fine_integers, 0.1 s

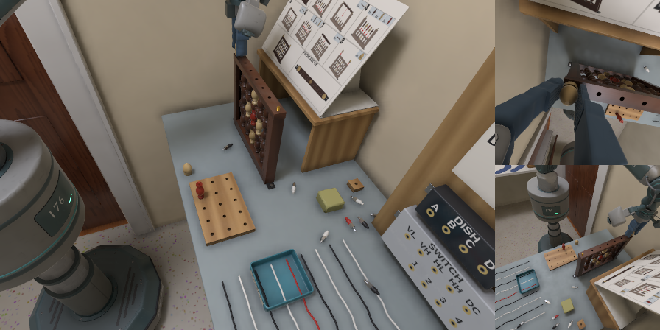R 631 398 293, -1 -1 -100, 22 -98 0, 26. Camera 591 -421 690, 6 67 -74, 100 -6 4
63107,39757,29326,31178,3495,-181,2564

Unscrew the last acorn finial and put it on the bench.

63425,39745,29263,30752,5890,-78,0
